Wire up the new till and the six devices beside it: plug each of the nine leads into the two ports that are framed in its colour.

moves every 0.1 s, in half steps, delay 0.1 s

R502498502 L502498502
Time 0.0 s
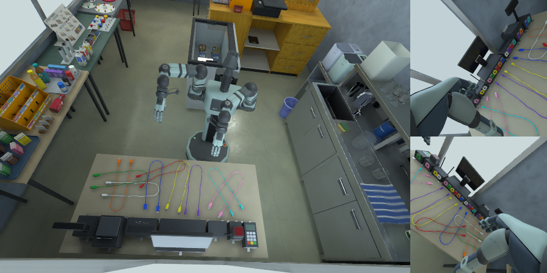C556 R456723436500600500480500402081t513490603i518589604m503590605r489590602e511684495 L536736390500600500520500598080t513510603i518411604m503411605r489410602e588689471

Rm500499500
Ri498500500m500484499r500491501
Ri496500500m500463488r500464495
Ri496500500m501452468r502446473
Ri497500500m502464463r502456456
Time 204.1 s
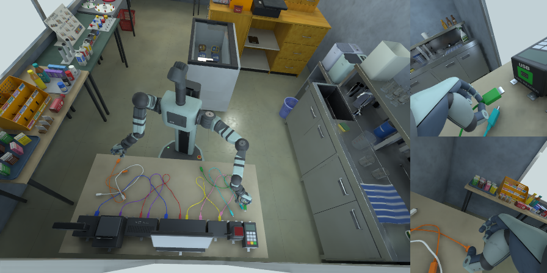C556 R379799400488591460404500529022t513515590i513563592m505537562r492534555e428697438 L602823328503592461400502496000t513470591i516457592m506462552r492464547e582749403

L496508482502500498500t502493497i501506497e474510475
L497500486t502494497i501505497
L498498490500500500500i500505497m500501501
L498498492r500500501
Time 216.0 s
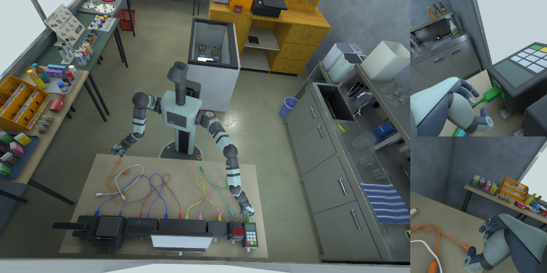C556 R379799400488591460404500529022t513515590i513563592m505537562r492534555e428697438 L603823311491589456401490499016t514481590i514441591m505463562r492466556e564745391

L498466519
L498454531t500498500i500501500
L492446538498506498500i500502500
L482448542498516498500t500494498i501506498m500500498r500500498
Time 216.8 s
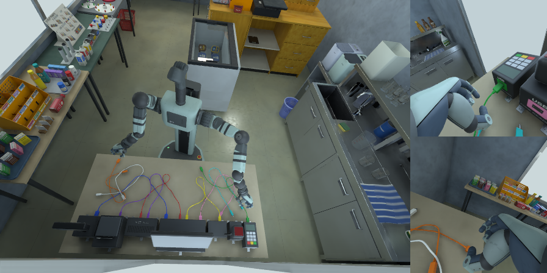C556 R379799400488591460404500529022t513515590i513563592m505537562r492534555e428697438 L595808322483589458403494525009t515476589i515445591m505463562r492466555e578727406

L438496517497560495500
L438494515495560495500
L438494515495560495500
L438496515497560496500
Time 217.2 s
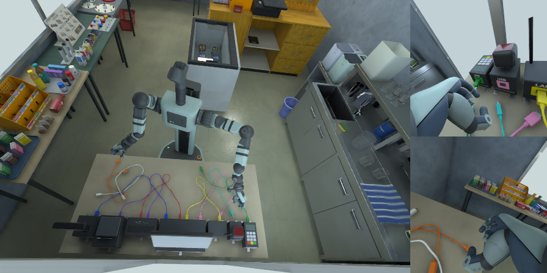C556 R379799400488591460404500529022t513515590i513563592m505537562r492534555e428697438 L579807326468589468428499569012t514478590i515443591m505463562r492466556e588726417

L440496515498560498500
L439496513498560500500
L439496513500560500500
L440496515500560500500
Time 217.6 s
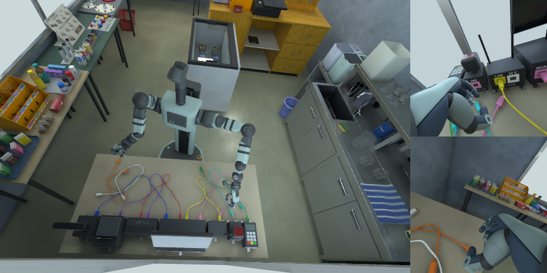C556 R379799400488591460404500529022t513515590i513563592m505537562r492534555e428697438 L566807329458589485466500594012t514478590i515443591m505463562r492466556e589727419

L438494515500560502500
L440496515500560502500
L437494513498560500500
L437496513498560500500
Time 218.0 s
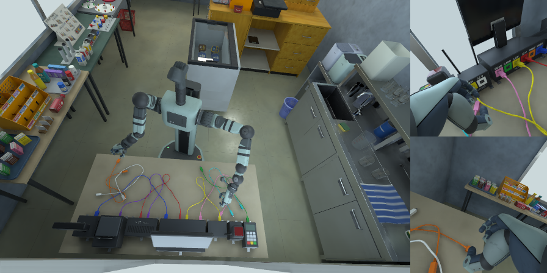C556 R379799400488591460404500529022t513515590i513563592m505537562r492534555e428697438 L552807332455589505512500599012t514478590i515443591m505463562r492466556e586727415

L437496513500560500500
L438496515500558500500
L436494515500560500500
L436494515500560502500
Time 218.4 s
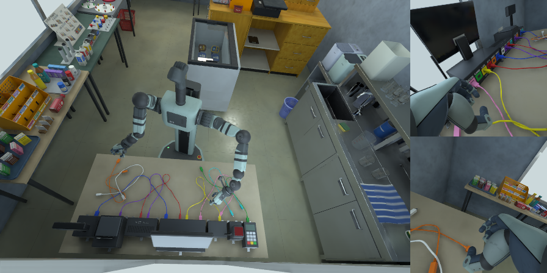C556 R379799400488591460404500529022t513515590i513563592m505537562r492534555e428697438 L540807335461589523550500586012t514478590i515443591m505463562r492466556e581728408

L435496513500560502500
L435498513500558500500
L434496516500558500500
L436494515500558500500
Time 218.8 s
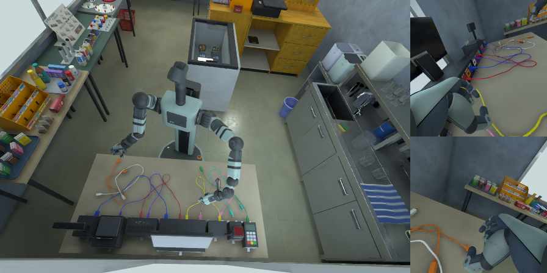C556 R379799400488591460404500529022t513515590i513563592m505537562r492534555e428697438 L524806338477589540587500550012t514478590i515443591m505463562r492466556e566733395

L444496514500552500500
L452498514500544500500
L466496511500532500500
L477496509500520500500
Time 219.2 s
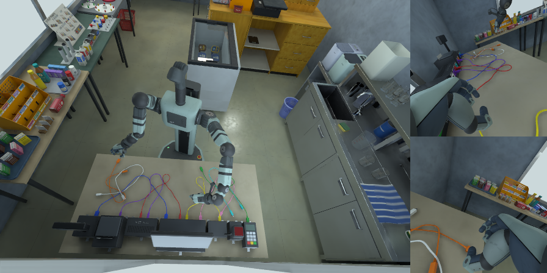C556 R379799400488591460404500529022t513515590i513563592m505537562r492534555e428697438 L514806340491588546598500520012t514478590i515443591m505463562r492466556e557738389

L489498506500510500500
hold
hold
B499499501
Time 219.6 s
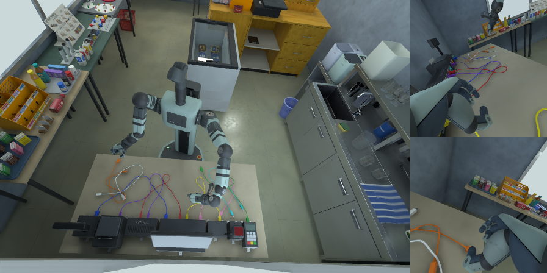C556 R379799400488591460404500529022t513515590i513563592m505537562r492534555e428697438 L512806340494588546599500513012t514478590i515443591m505463562r492466556e554740387

B493495509
B482487523
L498494509 B470478538
B462471548
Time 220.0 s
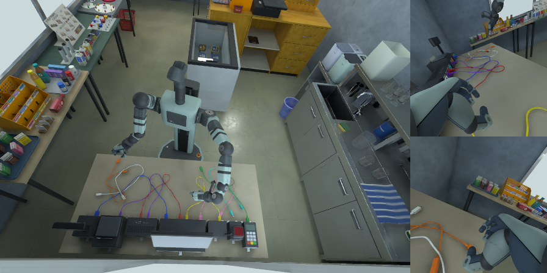C556 R382800401490591459403499522022t513515590i513563592m505537562r492534555e428696444 L519807350491588546598500520012t514478590i515443591m505463562r492466556e557739401

B458468554
B457468555
B462471549
B470477538
